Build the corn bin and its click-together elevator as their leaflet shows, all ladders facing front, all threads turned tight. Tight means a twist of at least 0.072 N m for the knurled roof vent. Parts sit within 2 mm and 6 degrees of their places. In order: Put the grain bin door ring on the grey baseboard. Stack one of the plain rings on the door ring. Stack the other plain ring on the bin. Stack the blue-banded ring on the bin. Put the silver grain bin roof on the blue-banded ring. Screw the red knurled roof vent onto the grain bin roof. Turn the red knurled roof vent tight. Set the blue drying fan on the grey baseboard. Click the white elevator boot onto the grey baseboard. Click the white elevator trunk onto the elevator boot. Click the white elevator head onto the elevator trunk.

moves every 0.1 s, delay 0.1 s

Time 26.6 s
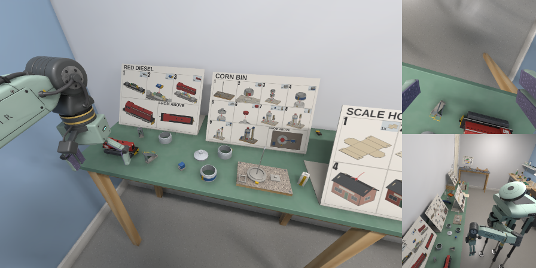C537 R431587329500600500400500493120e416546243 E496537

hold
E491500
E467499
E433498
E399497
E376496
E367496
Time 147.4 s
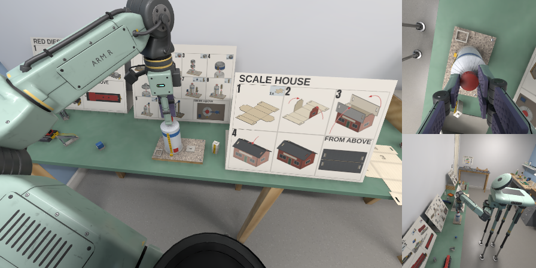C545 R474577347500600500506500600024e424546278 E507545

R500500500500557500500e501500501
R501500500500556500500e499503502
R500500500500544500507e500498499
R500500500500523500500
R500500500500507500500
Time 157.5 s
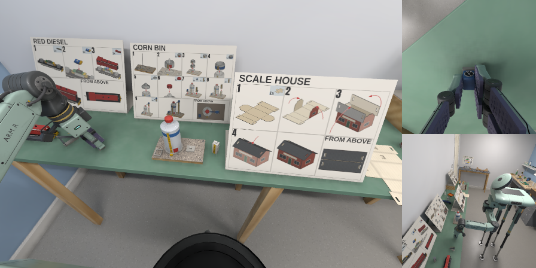C545 R407609348514598516424500565015e412571252 E507545

hold
R499486499500499500500
R500472497500497500500
R512463496499492500500
R525463495499488500500e503477496
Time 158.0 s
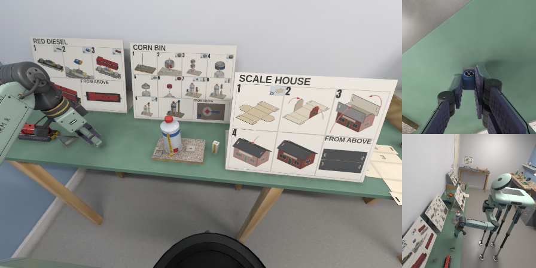C545 R407602348513598517422500563015e412568252 E507545

R536465495499488501500e504475493
R542469494500488500500e504478493
R547475494500488499500e505479494
R550483493500488499500
R553492493499488499500
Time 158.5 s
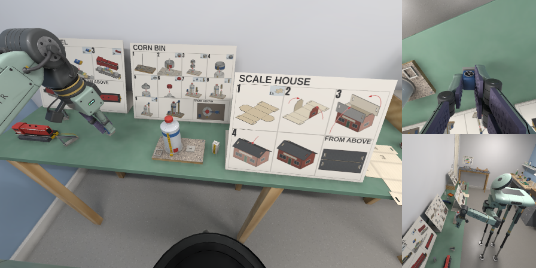C545 R431585344508598519409499541015e415554248 E507545

R554502493500488499500e503489499
R551514493500488499500e503490499
R548523493500487499500e502493501
R541530495500487498500e501498504
R534534497501488499500e500500505
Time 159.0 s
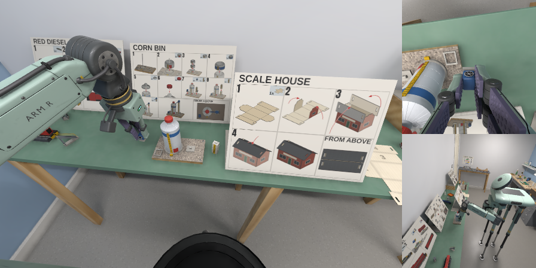C545 R455591341504598520402499521015e416550248 E507545

R519530498501492499500e499504503
R507524499500495499500
R500515500
hold
hold
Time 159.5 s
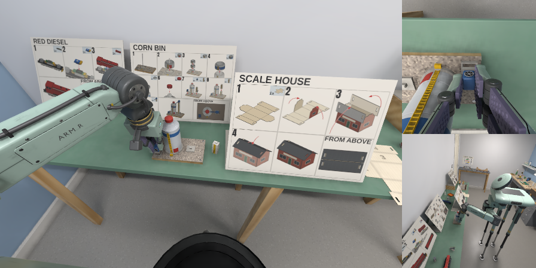C545 R462604341503598521401501510015e416552250 E507545

hold
R500501500
R500503500500500501500
R500503500
R500503500
R500503500
